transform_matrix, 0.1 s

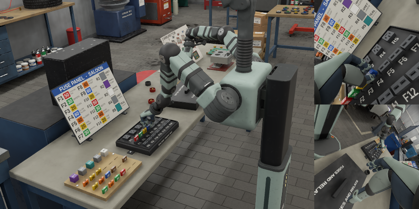R 521 -427 195, 0 0 -100, -14 99 0, 81, tips 13 -10 103, 18 89 104, 3 90 105, -11 90 102. L 513 66 45, 5 1 -100, -100 -3 -5, 5, tips 12 -28 104, 20 -46 106, 6 -46 105, -9 -36 47. Base. Camera -356 1321 920, 48 -75 -44, -86 -51 -6
right matrix: -0.990 -0.139 -0.004 0.521 -0.139 0.990 0.003 -0.427 0.004 0.004 -1.000 0.195; gripper: 0.081; thumb: 0.013 -0.010 0.103; index: 0.018 0.089 0.104; middle: 0.003 0.090 0.105; ring: -0.011 0.090 0.102
left matrix: 0.031 -0.998 0.046 0.513 -0.999 -0.031 0.015 0.066 -0.013 -0.046 -0.999 0.045; gripper: 0.005; thumb: 0.012 -0.028 0.104; index: 0.020 -0.046 0.106; middle: 0.006 -0.046 0.105; ring: -0.009 -0.036 0.047
base: 0.000 0.000 0.000

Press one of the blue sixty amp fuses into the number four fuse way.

right matrix: -0.990 -0.138 -0.003 0.520 -0.138 0.990 0.003 -0.427 0.002 0.003 -1.000 0.195
left matrix: 0.032 -0.998 0.046 0.511 -0.999 -0.031 0.016 0.067 -0.015 -0.047 -0.999 0.057; gripper: 0.004; thumb: 0.012 -0.029 0.103; index: 0.020 -0.047 0.105; middle: 0.005 -0.046 0.105
